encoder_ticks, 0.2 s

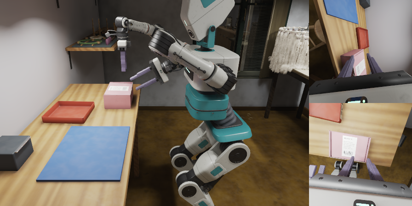R joints 120 36 -98 83 -67 102 -129, 488 -205 987, 0 1 -100, -5 -100 -1, 50. L joints 122 4 -101 132 -122 99 36, 424 -13 956, 88 -5 -47, 47 -3 88, 50. Torso joints 218. Base. Camera 419 1142 1351, -8 -91 -40, -100 8 0
3411,2463,938,2994,1284,3214,578,50,3437,2095,901,3549,656,3169,2457,50,218,0,0,2048

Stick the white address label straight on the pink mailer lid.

3420,2469,941,2977,1283,3235,559,50,3437,2095,901,3548,656,3169,2457,50,218,0,0,2048
